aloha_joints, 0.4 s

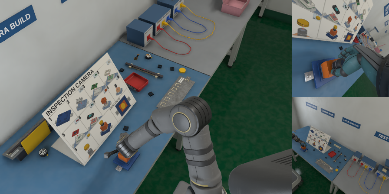R joints 45 30 37 128 79 -39 -52, 444 -132 76, 1 -1 -100, 60 -80 1, 42, tips 13 12 104, 17 67 105, 3 66 105. Torso joints 576. Base. Camera 51 354 1092, 34 -57 -75, -86 -51 0
[0.792, 0.521, 0.651, 2.234, 1.382, -0.683, -0.915, 0.52, 0.013, 0.012, 0.104, 0.017, 0.067, 0.105, 0.003, 0.066, 0.105, 0.576, 0.000, 0.000, 0.000]

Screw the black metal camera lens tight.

[1.297, 0.614, 0.839, 2.217, 0.377, -0.001, -1.176, 0.52, 0.013, 0.012, 0.104, 0.017, 0.067, 0.105, 0.003, 0.066, 0.105, 0.576, 0.000, 0.000, 0.000]
